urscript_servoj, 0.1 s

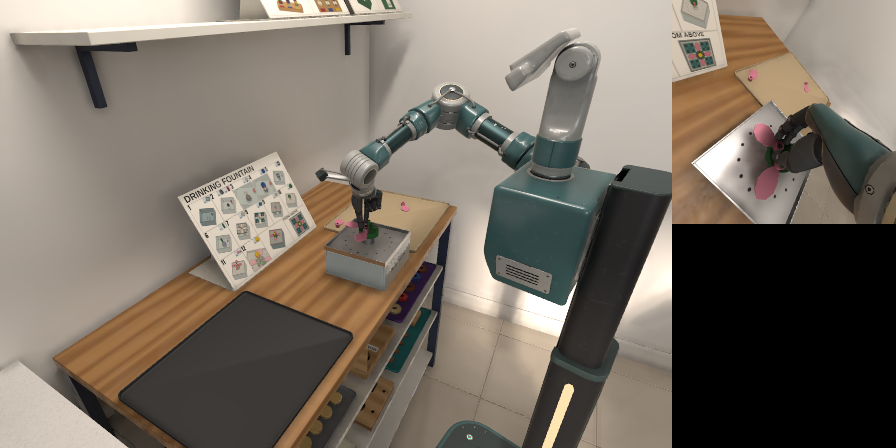R joints 113 7 -112 97 91 -99 144, 501 26 1032, -2 1 -100, 48 -87 -2, 15, tips 15 31 125, 24 61 126, 6 62 126, -10 41 61, -21 40 56. Torso joints 707. Base. Camera -127 785 1565, 61 -63 -48, -73 -68 -3
servoj([1.9756, 0.1231, -1.9559, 1.6952, 1.5931, -1.7311, 2.5215])
rq_move(214)
set_thumb([0.015, 0.031, 0.125])
set_index([0.024, 0.061, 0.126])
set_middle([0.006, 0.062, 0.126])
set_ring([-0.010, 0.041, 0.061])
set_little([-0.021, 0.040, 0.056])
set_torso([0.707])
set_base([0.000, 0.000, 0.0000])

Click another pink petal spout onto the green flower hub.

rq_move(201)
set_thumb([0.015, 0.030, 0.125])
set_index([0.024, 0.064, 0.126])
set_middle([0.006, 0.064, 0.126])
set_ring([-0.010, 0.041, 0.063])
set_little([-0.021, 0.039, 0.058])
set_base([0.000, 0.000, 0.0001])
